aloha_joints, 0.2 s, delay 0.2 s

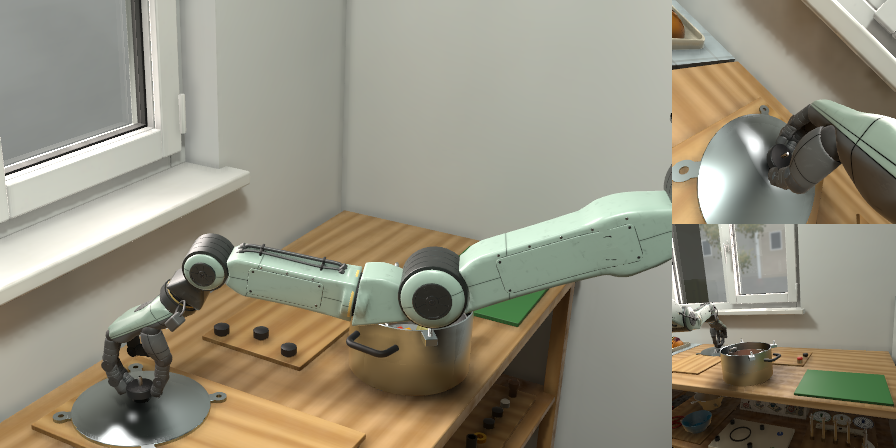R joints -38 59 39 -6 -61 11, 736 520 838, 0 0 -100, 87 49 0, 36, tips 20 25 148, 31 81 150, 8 80 150, -13 48 76. Torso joints 514. Base. Camera -448 1210 1662, 67 -64 -37, -68 -73 2
[-0.671, 1.038, 0.675, -0.113, -1.073, 0.185, 0.32, 0.020, 0.025, 0.148, 0.031, 0.081, 0.150, 0.008, 0.080, 0.150, -0.013, 0.048, 0.076, 0.514, 0.000, 0.000, 0.000]

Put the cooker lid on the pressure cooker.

[-0.672, 1.027, 0.687, -0.113, -1.072, 0.186, 0.19, 0.022, 0.048, 0.143, 0.030, 0.071, 0.147, 0.007, 0.068, 0.146, -0.013, 0.050, 0.071, 0.538, 0.000, 0.000, 0.000]
